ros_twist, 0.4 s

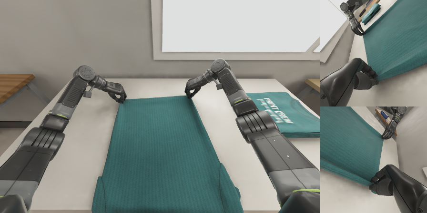R 637 -189 834, 10 0 -99, 4 100 0, 0, tips 15 43 125, 21 56 127, 2 49 126, -13 47 122, -28 49 109. L 594 234 834, 10 -1 -100, -18 98 -3, 0, tips 15 -40 126, 20 -55 127, 4 -53 127, -13 -47 121, -28 -49 109. Base. Head 0 42. Camera 132 0 1307, 66 0 -75, 0 -100 0

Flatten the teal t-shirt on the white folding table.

right_twist: {linear: {x: 0.023, y: -0.012, z: -0.003}, angular: {x: 0.00, y: -0.05, z: 0.00}}
right_gripper: {position: 0.000}
right_thumb: {thumb_x: 0.000, thumb_y: 0.000, thumb_z: 0.000}
right_index: {index_x: 0.000, index_y: 0.000, index_z: 0.000}
right_middle: {middle_x: 0.000, middle_y: 0.000, middle_z: 0.000}
right_ring: {ring_x: 0.000, ring_y: 0.000, ring_z: 0.000}
right_little: {little_x: 0.000, little_y: 0.000, little_z: 0.000}
left_twist: {linear: {x: 0.036, y: -0.011, z: -0.005}, angular: {x: 0.02, y: -0.06, z: -0.05}}
left_gripper: {position: 0.000}
left_thumb: {thumb_x: 0.000, thumb_y: 0.000, thumb_z: 0.000}
left_index: {index_x: 0.000, index_y: 0.000, index_z: 0.000}
left_middle: {middle_x: 0.000, middle_y: 0.000, middle_z: 0.000}
left_ring: {ring_x: 0.000, ring_y: 0.000, ring_z: 0.000}
left_little: {little_x: 0.000, little_y: 0.000, little_z: 0.000}
cmd_vel: {linear: {x: 0.000, y: 0.000}, angular: {z: 0.000}}
head: {pan: 0.00, tilt: 0.00}
